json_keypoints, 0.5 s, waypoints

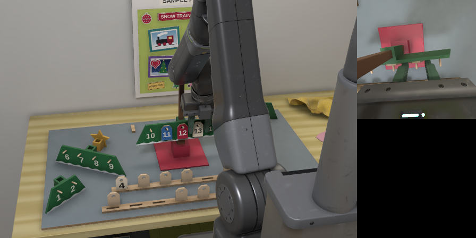R 529 -10 116, 22 1 -98, 0 -100 -1, 36. Base. Camera -545 274 838, 83 -17 -53, -19 -98 1
{"arm": {"points": [503.6, -10.5, 233.5, 529.5, 18.1, 116.6, 529.4, -37.5, 116.1]}, "base": [0.0, 0.0, 0.000]}

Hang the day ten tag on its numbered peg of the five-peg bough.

{"arm": {"points": [474.8, 4.5, 249.0, 491.2, 32.8, 130.2, 491.1, -22.8, 130.0]}}
